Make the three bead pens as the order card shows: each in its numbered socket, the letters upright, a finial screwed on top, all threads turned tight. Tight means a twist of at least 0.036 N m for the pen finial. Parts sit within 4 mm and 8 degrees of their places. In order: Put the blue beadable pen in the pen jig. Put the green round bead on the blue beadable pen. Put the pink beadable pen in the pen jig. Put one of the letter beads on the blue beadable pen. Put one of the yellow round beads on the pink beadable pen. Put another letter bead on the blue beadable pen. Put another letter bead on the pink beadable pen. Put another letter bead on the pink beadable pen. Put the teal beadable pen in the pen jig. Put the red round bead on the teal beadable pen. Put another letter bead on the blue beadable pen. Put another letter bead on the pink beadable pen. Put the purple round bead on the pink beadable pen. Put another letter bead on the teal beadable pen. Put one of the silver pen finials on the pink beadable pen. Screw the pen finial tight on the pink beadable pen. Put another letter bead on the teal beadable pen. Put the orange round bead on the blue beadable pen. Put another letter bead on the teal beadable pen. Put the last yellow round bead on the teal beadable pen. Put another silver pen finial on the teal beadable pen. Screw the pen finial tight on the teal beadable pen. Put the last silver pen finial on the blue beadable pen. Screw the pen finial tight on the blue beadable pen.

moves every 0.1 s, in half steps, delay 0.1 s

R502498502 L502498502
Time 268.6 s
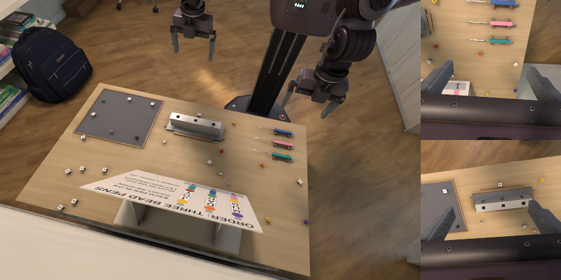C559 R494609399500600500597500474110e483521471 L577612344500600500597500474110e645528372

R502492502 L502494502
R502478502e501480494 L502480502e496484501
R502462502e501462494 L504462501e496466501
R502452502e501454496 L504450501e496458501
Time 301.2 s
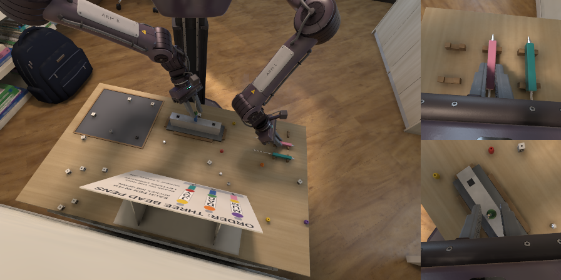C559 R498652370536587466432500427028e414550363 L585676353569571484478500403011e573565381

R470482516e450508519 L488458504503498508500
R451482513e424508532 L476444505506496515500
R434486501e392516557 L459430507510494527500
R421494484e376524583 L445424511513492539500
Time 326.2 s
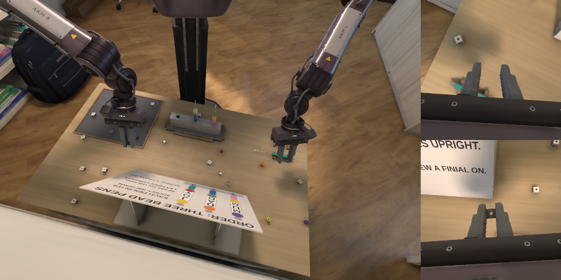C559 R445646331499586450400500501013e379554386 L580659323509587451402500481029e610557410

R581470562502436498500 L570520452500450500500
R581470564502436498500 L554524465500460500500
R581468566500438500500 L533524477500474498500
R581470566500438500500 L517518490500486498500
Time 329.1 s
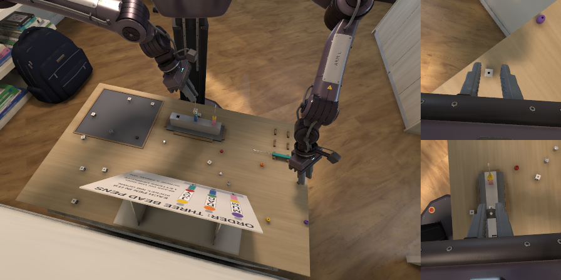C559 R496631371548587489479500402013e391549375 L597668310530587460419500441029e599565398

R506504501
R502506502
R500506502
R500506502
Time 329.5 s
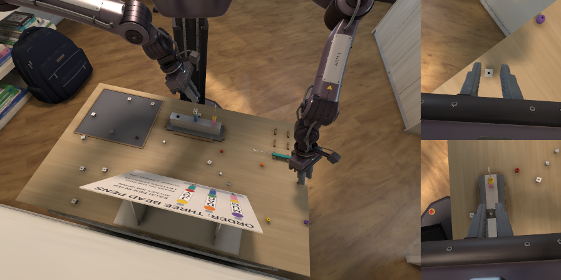C559 R498632370549586489479500402013e392549374 L597668310530587460419500441029e599565398

R498504502
R498502502
hold
hold
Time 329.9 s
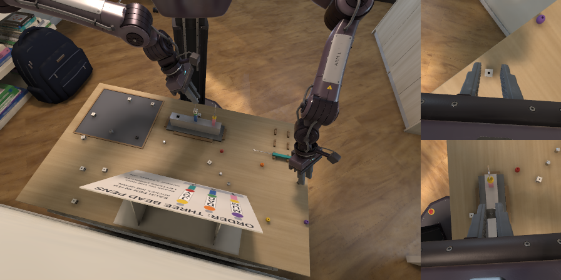C559 R498634371549586489479500402013e392550374 L597668310530587460419500441029e599565398

hold
R498504502 L500504502
R498512502 L500512502
R500524500 L500522502
R500532500 L500530502
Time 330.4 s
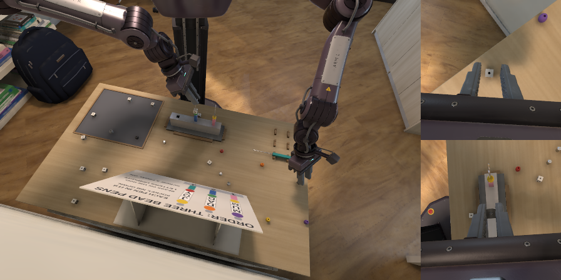C559 R498636371549586489479500402013e392551374 L598670310530587460419500441029e599566397

R498536502 L501532504
R498536502 L500528502498502500500
R499526504 L501518504
R498514502 L498508502
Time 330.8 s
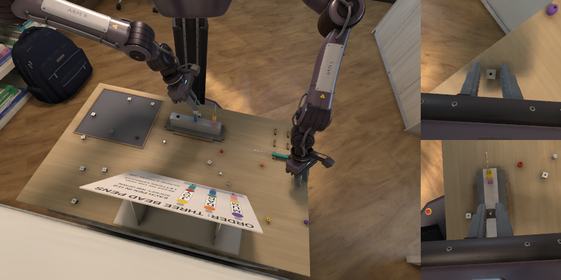C559 R498644371549586489479500402013e393555374 L598677310529587459419500442029e596569397

hold
R498502502
R498500502500500500515 L498498502500500500472
hold
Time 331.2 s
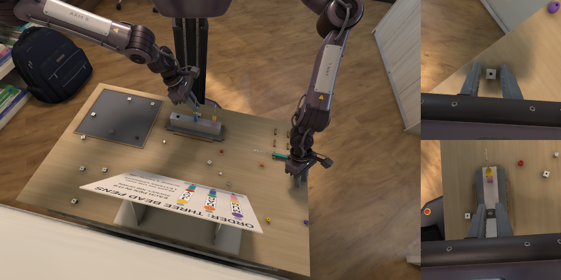C559 R498645370549586489479500402013e393557374 L598677310529586459419500442029e596570396

R500500502
hold
hold
hold
L498498502
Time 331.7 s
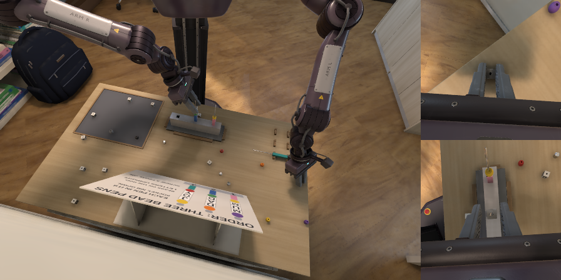C559 R498645371549586489479500402028e393557374 L598678310529587459419500442014e596570396

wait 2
R490494503 L498488502
R480488505 L497478504500502500500
R464482501500504500500e472478520 L487462510500510500500
R449482493500510500500e456478532 L474452516500520500500
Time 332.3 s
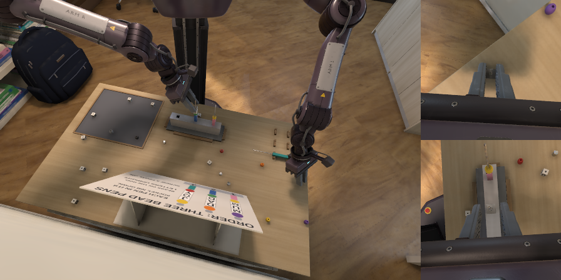C559 R495644371549586489478500402028e391556375 L597675311528587459418500443014e597569397

R434488476500518500500 L457450526500534500500
R424498460500528500500 L442452536500548500500
R422508444500536500500 L431456541500556500500
R420518432500542500500 L423460544500562502500
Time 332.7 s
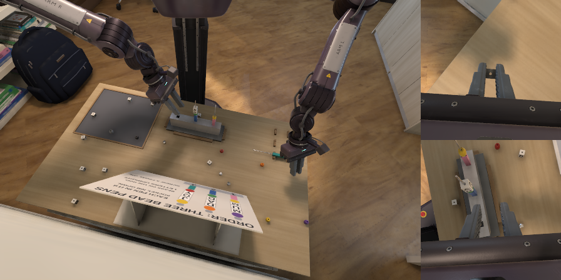C559 R480642364547586481462500408028e380553385 L587664317516586452405500469014e606561404

R420520426500544500500 L421462547500564502500e527466533
R418520426500544500500 L424462548500564500500
R418520428500544500500 L422460549500564500500
R418520430498544502500 L422462553500564502500
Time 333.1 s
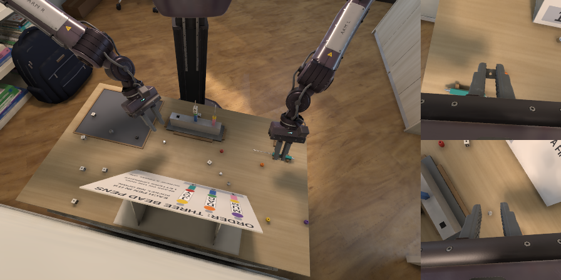C559 R462647347538586467434501425028e372553395 L569656327492587451402501518014e612554412

R418518428498544500500 L422460553500564502500
R418518428500544500500e498498500 L424460552500564500500
R418518428500544500500e505498491 L424462552502562500500
R420518428498544500500e508502487 L424462554502562502500
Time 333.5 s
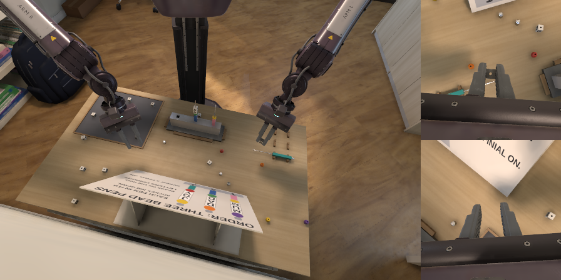C559 R444651331525587456412501452028e371554398 L552647338469586460421501562014e615550417

R416518430500544502500 L424460554500564502500
R416518432500544502500 L427460556500564500500
R419518434498546500500 L429460556502564500500
R416518432498546500500 L429462556502564500500e476470459
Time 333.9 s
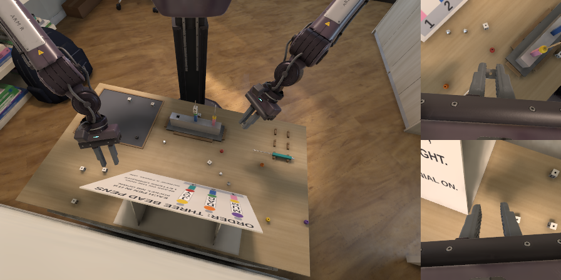C559 R426656315508587451401500484028e372554395 L536638350454586480460500591014e614545415

R416520432500544500500 L431462556500562500500
R419518434500542500500 L435466555500560500500
R423520440500540502500 L444476548500550500500
R432522444500538502500 L459488538502540500500
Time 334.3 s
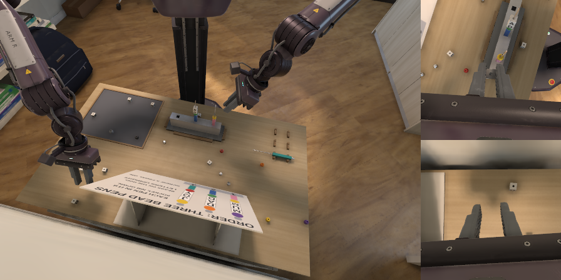C559 R407660300492587451402501517028e377558389 L521631362450587502505500600014e609539407

R448524460500530502500 L475498523502526502500
R466522474498520500500 L489506511500512502500
R482518488498510500500 L497506506
R496510497
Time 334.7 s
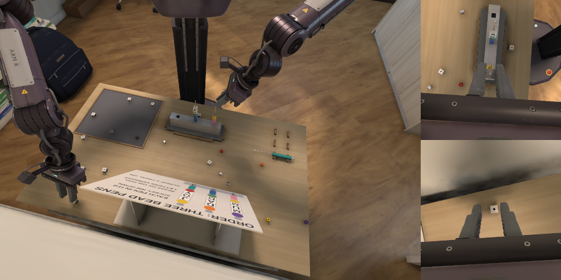C559 R397666291482587454407500537028e384562382 L516631366451586511522500598014e604538401

R500506502 L501498504
hold
hold
hold
hold
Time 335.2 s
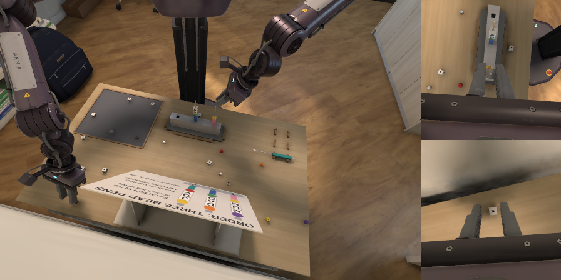C559 R396668291482586453407500537028e385564381 L515631366451586511521500598014e604538401

hold
R502496502 L504500501
R504496501e509496491
hold
hold
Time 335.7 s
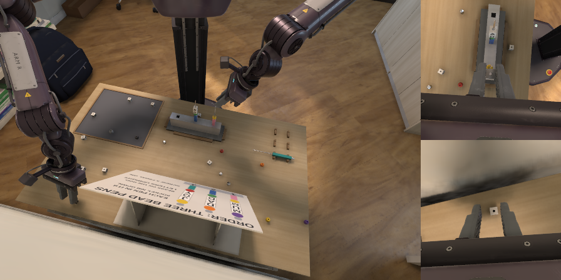C559 R397668291482586453407500537028e386563381 L516631366451586511521500598014e604538401

R499498504
hold
L499500504
L497500504500498500500
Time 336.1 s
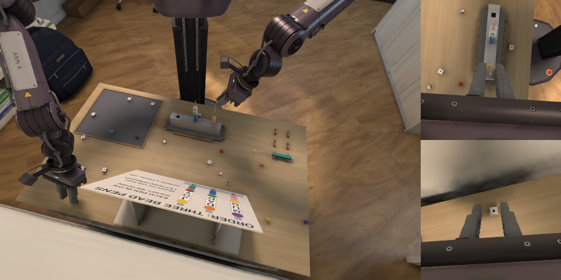C559 R397668291482586453407500537028e386563381 L516631366451586511521500598014e604538401

L493500505500494500500
L491500505500492500500
L490500503498494500500
L492502503498494500500
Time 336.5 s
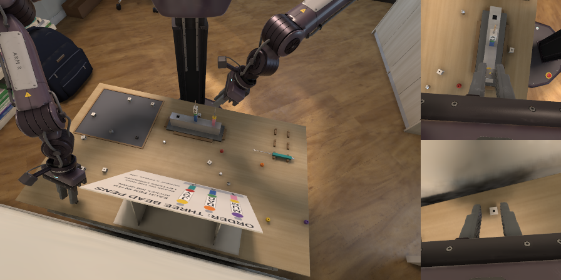C559 R397668291482586453407500537028e386563381 L514631367451586509517500599014e604539401

L495504505500496500500
L499506504
L500508502500498500500
L500506502
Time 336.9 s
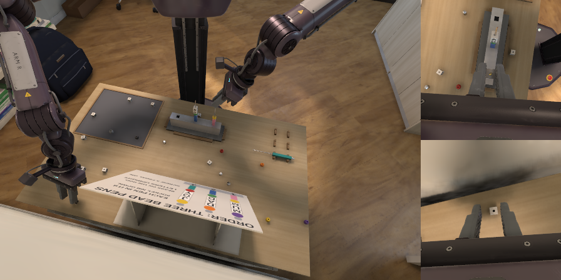C559 R397668291482586453407500537028e386563381 L513633367450587508515500599014e604540401

L500502502
hold
hold
R500502502 L502506502
R500510500500496500500 L502514502
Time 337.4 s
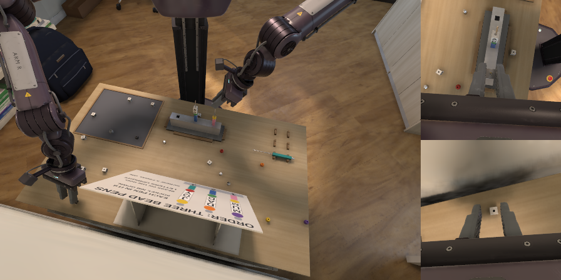C559 R397668291482586453407500537028e386563381 L512634367450587507514500599014e604540400

R498522500500494500500 L502526502
R496530501500494500500 L500538502e488514485
R498530500500494500500 L500546502e488514483
R500526500500494500500 L503548504e488520485
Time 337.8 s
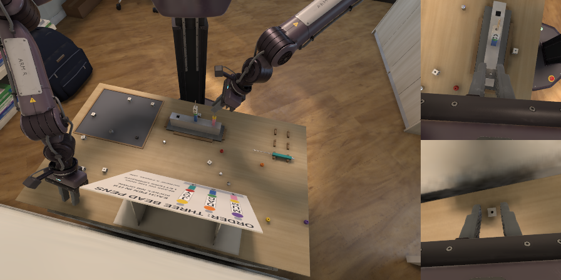C559 R396673290484587453406500533028e387565380 L512641367451587507514500599014e602543399

R498518502 L503540504e492522489
R500508502 L502526502
L503514504
hold
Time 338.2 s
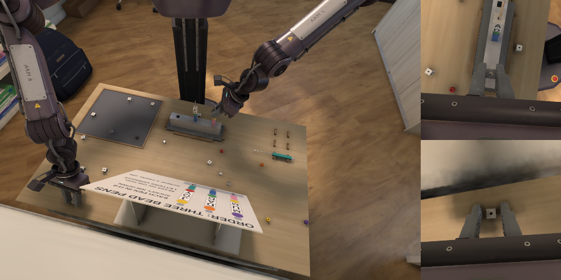C559 R395677290485587453405500531028e389568380 L513648367450587507514500599014e601547397

R503498504
R502498502500500500472 L500498502500500500515
R500498502
R500498502 L500500500
hold
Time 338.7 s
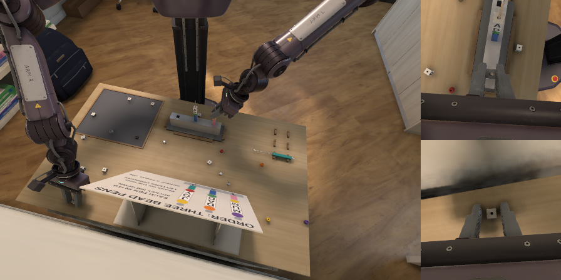C559 R396677290485587453405500531028e389568379 L513649367451587507514500599014e601547396

hold
hold
hold
hold
R503488504 L510494501500500500504
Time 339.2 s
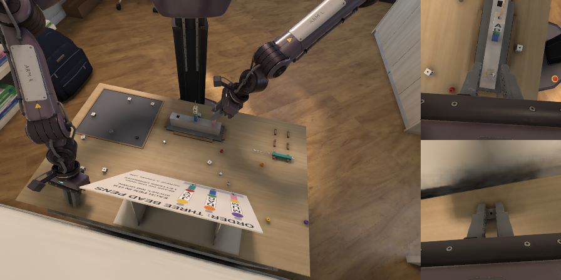C559 R396678290485587453405500531013e389568379 L512649367451587507514500599029e600547396

R505476505 L520486499
R512460513500492500500 L534476496500494500500
R523448523500482502500 L543470492498484502500
R537440539500470500500 L549464487498472502500
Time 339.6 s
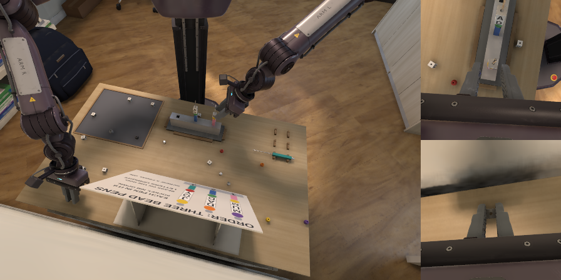C559 R397672292487587452404500527013e386565381 L518645365450587505511500599033e603545399

R553438551500458500500 L548460482498460502500
R563438562500448500500 L543458476499448504500
R567442568500444500500 L541460474499440506500
R570444569500444498500 L541462472499438506500
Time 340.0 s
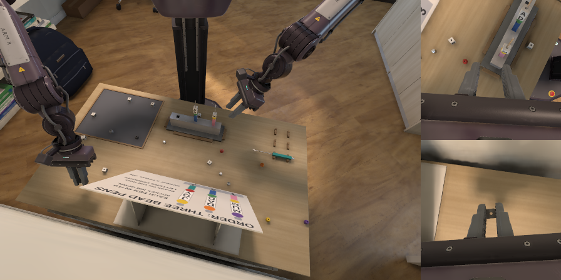C559 R409658304503587450400499494013e375556391 L528637361449585487477501597033e613544413

R570444571500442498500 L541464472499438504500
R570444571502442500500 L545470472497436504500e516500546
R570444571502442500500 L549476473497436504500
R570444573500442500500 L553484473496438503500
